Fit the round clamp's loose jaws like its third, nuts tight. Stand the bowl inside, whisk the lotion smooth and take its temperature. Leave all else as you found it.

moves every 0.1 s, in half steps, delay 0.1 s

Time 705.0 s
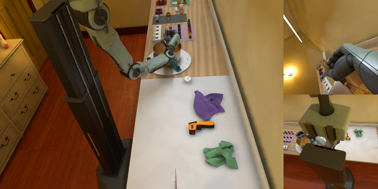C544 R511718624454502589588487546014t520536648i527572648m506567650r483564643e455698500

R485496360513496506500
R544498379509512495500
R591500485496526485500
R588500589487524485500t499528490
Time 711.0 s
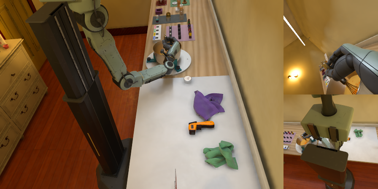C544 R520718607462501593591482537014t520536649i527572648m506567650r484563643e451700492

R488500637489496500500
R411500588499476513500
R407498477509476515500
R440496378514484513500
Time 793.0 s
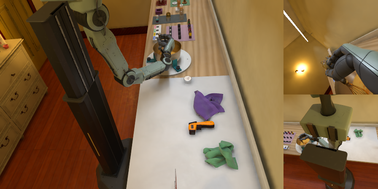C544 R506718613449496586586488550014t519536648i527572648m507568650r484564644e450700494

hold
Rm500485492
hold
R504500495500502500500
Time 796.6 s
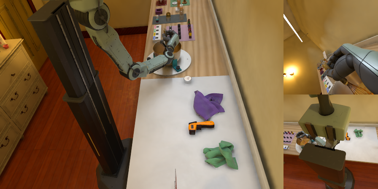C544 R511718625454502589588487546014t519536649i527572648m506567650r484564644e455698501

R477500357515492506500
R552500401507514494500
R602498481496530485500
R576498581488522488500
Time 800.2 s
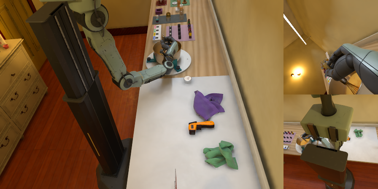C544 R518718605461500592591482538014t519536649i527572648m506567650r484563643e450700491

R512500653486502496500
R440500618494482508500
R407498499507474514500
R424498395513478515500
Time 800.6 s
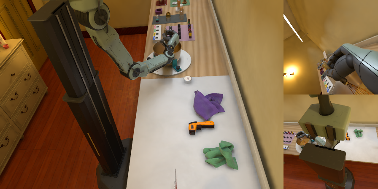C544 R508719620452500588587487548014t519536649i527572648m506567650r484563644e455698500

R501496357512502503500
R570496395504522491500
R589500517493524486500
R574502622484520487500
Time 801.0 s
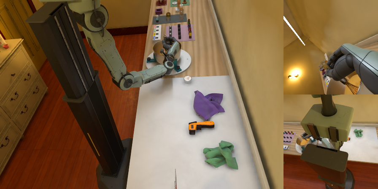C544 R519718606462501593591483537014t519536649i527572648m506567650r484563643e451700492

R498500641488500497500
R417500599497476512500
R406498490507474514500
R438496386515482511500
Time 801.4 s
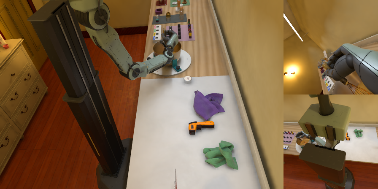C544 R508718620452500588587487548014t519536649i527572648m506567650r484563644e454698500

R495500362513498506500t500526491m500483491r500498499
R571498413504520491500
R598498499494528484500
R565500596488518488500
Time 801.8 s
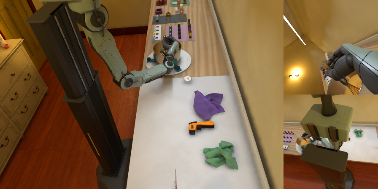C544 R520718605462500593591482537014t519536649i527572648m503567650r484563643e451700492

R516500649485506495500
R452498595495488507500
R399498511506472516500
R418500477507476514500
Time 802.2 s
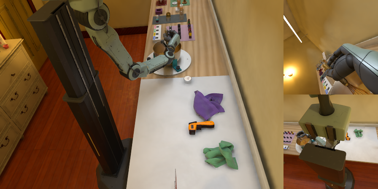C544 R509718623453501588587488547014t519536649i527572648m503566650r484562643e455698500

R469494486
hold
hold
hold
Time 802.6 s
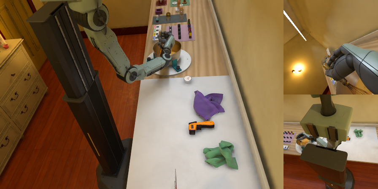C544 R507718622451500587586488549014t519536649i527572648m503566650r484562643e453698499

hold
R497498497
R499500502
hold
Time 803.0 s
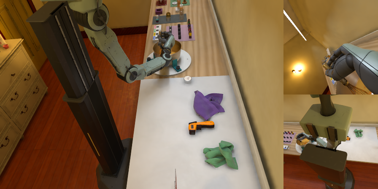C544 R507718622451499587586488549014t519536649i527572648m503566650r484562643e454698499

hold
hold
hold
Rt499527491m503483490r501500500
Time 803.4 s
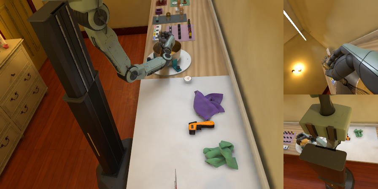C544 R507718623451500587586488549014t519536649i527572648m503566650r484562643e454698499

R504500465503502499500
R513502395509504500500
R534500373510510498500
R576496455498524488500
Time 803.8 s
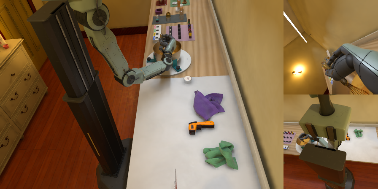C544 R511718605455497589588485545014t519536649i527572648m503566650r484563643e448701490

R592496560487528484500
R532500641485508494500
R458504641491486505500
R410500531503474514500
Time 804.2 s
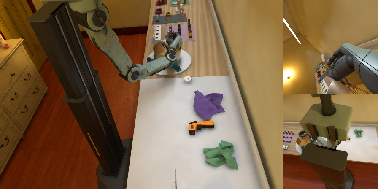C544 R518719627460505591590484541014t519536649i527572648m503566650r484563643e458697503

R410498411513476516500
R483496353514498504500
R561494376508518492500
R589500495495524487500t498527490i500492497
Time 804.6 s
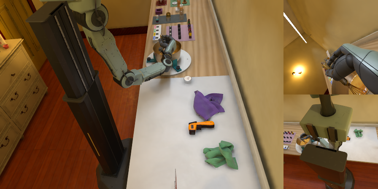C544 R516718602460498592590483539014t519536649i527572648m503566650r484563643e448701490

R581502614485522485500
R509500646486502496500
R424500609495478511500
R404498504505474513500
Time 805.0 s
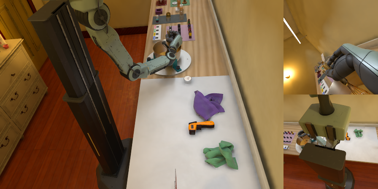C544 R516719627458504591589485542014t518536649i527571648m503566650r484563643e457697503

R432494396514482513500
R482500361513494506500
R559498404503516493500
R599498484496528485500
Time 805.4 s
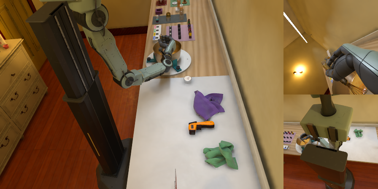C544 R513718605456498590589485543014t518536649i527571648m503566650r484563643e449701490

R571500583489520486500
R525500648485508494500
R457498610493488506500
R395498526504470517500
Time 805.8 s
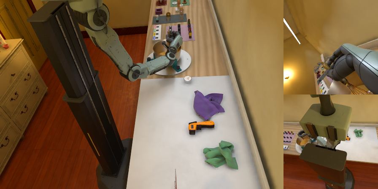C544 R519718626460505592590484540014t518536649i527571648m503566650r484563643e458697503

R416500426511476514500
R479498353515494506500
R542498379508512497500
R596498485496528485500
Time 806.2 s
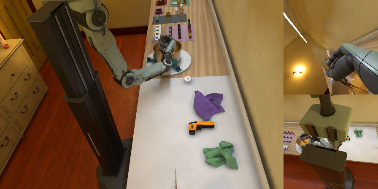C544 R515718604458498591590484541014t518536649i527571648m503566650r484563643e448701490

R585498591487524484500
R512502658485502495500
R440502613494484508500
R400498489508472517500
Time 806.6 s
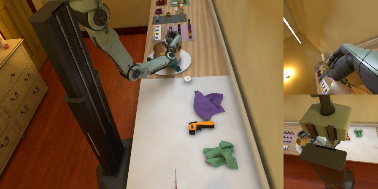C544 R517719627459505591590485542014t518536649i527571648m503566650r484563643e457697503

R426498389514480513500
R508494351513504501500
R573496407504520491500
R590502533491524485500
